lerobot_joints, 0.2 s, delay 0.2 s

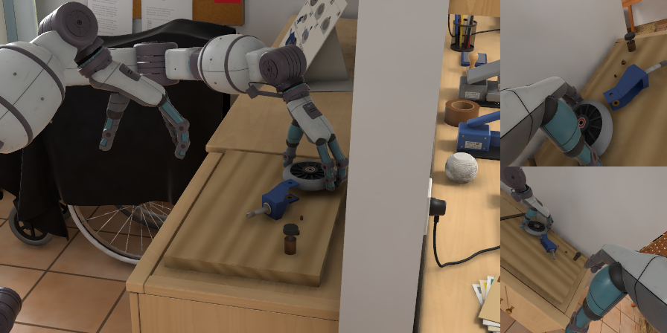R joints 138 62 -66 121 -99 98 -123, 647 -250 260, 0 0 -100, 100 0 0, 119, tips 21 -14 152, 30 130 154, 6 130 155. L joints 121 28 -71 72 79 -67 2, 956 60 60, 0 0 -100, -77 64 0, 118, tips 21 14 151, 30 -124 154, 6 -124 154. Torso joints 283. Camera 984 -1634 916, -9 89 -45, 100 10 0
{"right_j1.pos": 137.6, "right_j2.pos": 61.7, "right_j3.pos": -65.6, "right_j4.pos": 121.4, "right_j5.pos": -99.2, "right_j6.pos": 97.5, "right_j7.pos": -123.5, "right_grip.pos": 100, "right_thumb_x.pos": 21.3, "right_thumb_y.pos": -13.5, "right_thumb_z.pos": 151.9, "right_index_x.pos": 30.0, "right_index_y.pos": 129.6, "right_index_z.pos": 153.6, "right_middle_x.pos": 5.7, "right_middle_y.pos": 130.2, "right_middle_z.pos": 154.5, "left_j1.pos": 120.7, "left_j2.pos": 28.2, "left_j3.pos": -71.1, "left_j4.pos": 71.6, "left_j5.pos": 79.3, "left_j6.pos": -67.1, "left_j7.pos": 1.6, "left_grip.pos": 99, "left_thumb_x.pos": 20.5, "left_thumb_y.pos": 14.5, "left_thumb_z.pos": 151.3, "left_index_x.pos": 30.0, "left_index_y.pos": -124.4, "left_index_z.pos": 154.0, "left_middle_x.pos": 6.1, "left_middle_y.pos": -123.6, "left_middle_z.pos": 154.3, "t1.pos": 283.4}

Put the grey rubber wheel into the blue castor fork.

{"right_j1.pos": 137.6, "right_j2.pos": 61.7, "right_j3.pos": -65.5, "right_j4.pos": 121.4, "right_j5.pos": -99.2, "right_j6.pos": 97.6, "right_j7.pos": -123.4, "right_grip.pos": 100, "right_thumb_x.pos": 21.2, "right_thumb_y.pos": -13.5, "right_thumb_z.pos": 151.9, "right_index_x.pos": 30.0, "right_index_y.pos": 129.5, "right_index_z.pos": 153.6, "right_middle_x.pos": 5.7, "right_middle_y.pos": 130.2, "right_middle_z.pos": 154.5, "left_j1.pos": 120.4, "left_j2.pos": 26.8, "left_j3.pos": -71.3, "left_j4.pos": 74.2, "left_j5.pos": 77.3, "left_j6.pos": -67.4, "left_j7.pos": 5.8, "left_grip.pos": 87, "left_thumb_x.pos": 21.5, "left_thumb_y.pos": -5.5, "left_thumb_z.pos": 155.3, "left_index_x.pos": 29.0, "left_index_y.pos": -113.4, "left_index_z.pos": 156.0, "left_middle_x.pos": 6.2, "left_middle_y.pos": -117.0, "left_middle_z.pos": 154.5, "t1.pos": 283.4}
